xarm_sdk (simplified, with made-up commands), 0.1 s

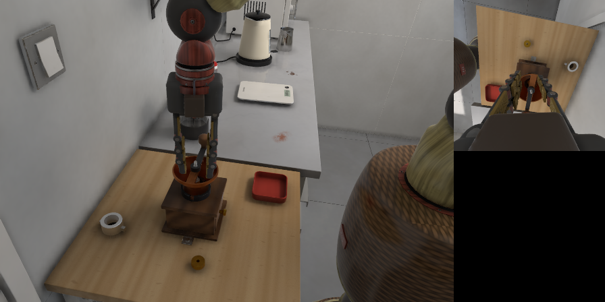R 556 69 202, 0 1 -100, 99 13 0, 39. Camera 465 588 608, 5 -81 -58, -99 -9 4
arm.set_servo_cartesian([556.2, 69.0, 202.1, -179.9, -0.4, 97.6])
arm.set_gripper_position(250)

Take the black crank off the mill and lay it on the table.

arm.set_servo_cartesian([563.6, 31.6, 205.3, -179.6, 0.2, 87.9])
